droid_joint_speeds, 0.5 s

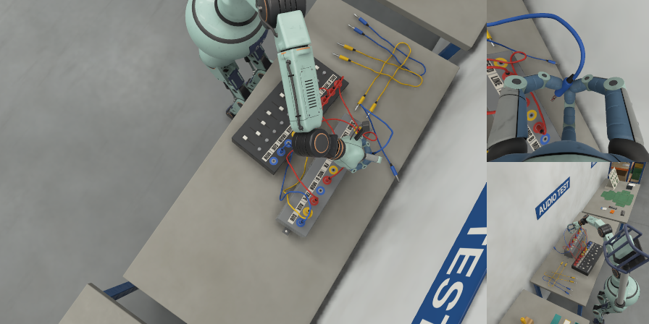R joints 42 39 69 66 65 -22, 623 -299 1112, 70 42 -58, 60 -79 14, 8, tips 0 -17 132, 8 7 130, -4 6 132. Torso joints 277. Base. Camera 433 -694 2143, -11 17 -98, 84 54 0

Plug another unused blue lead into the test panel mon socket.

[0.34, 0.28, 0.21, 0.87, 0.06, -0.43, 1.00, 0.000, 0.004, -0.002, -0.005, -0.004, -0.004, 0.004, -0.001, -0.004, 0.000, 0.000, 0.000, 0.000]
